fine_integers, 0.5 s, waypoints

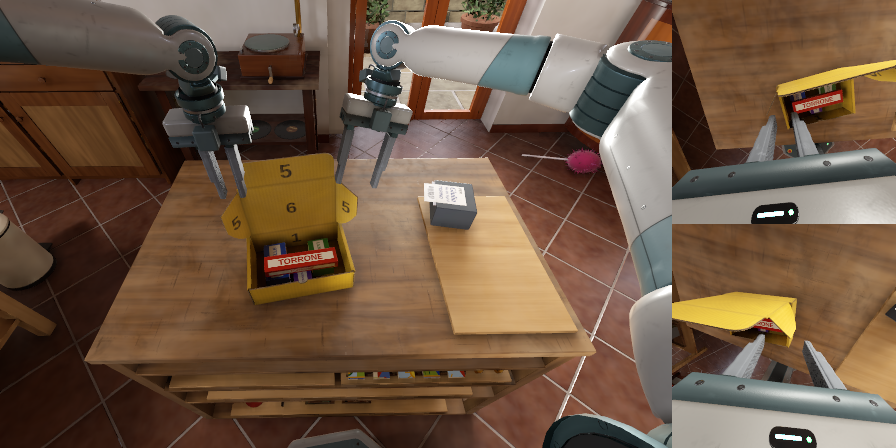R 635 -135 248, -22 25 -94, -4 -97 -25, 72. L 614 126 270, -2 0 -100, -6 -100 1, 28. Base. Head -9 49. Camera 134 -12 688, 65 -10 -75, -15 -99 0
63529,-13504,24763,-28642,181,3328,7154,61368,12587,26972,31350,-923,-385,2783,0,0,0,-1503,8507

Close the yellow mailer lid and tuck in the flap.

64997,-16884,23004,-23258,3792,7296,7154,62380,9273,32160,31404,-175,722,0,-4,3,3,-1515,8498
